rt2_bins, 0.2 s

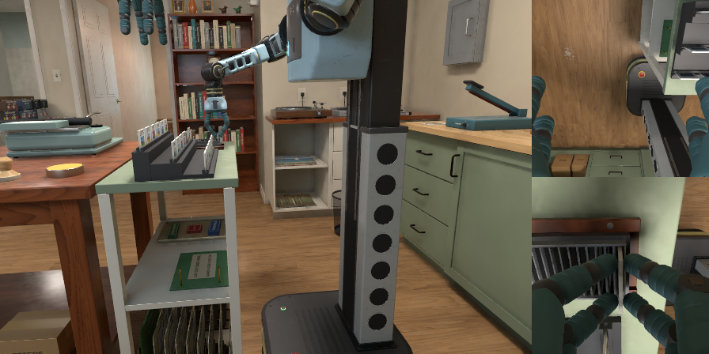R 343 -354 856, -2 1 -100, -100 0 2, 3, tips 19 -9 130, 19 10 131, -19 10 131, -19 -10 131. L 438 269 1114, 0 0 -100, 0 -100 0, 112, tips 19 66 131, 19 -66 131, -19 -66 131, -19 66 131. Base. Camera 293 964 1005, -9 -97 -24, -99 10 -2

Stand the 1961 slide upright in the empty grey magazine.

0 134 132 144 128 128 128 216 128 124 128 128 131 128 128 131 128 128 124 128 128 128 128 128 128 128 0 128 128 128 128 128 128 128 128 128 128 128 128 128 128 128
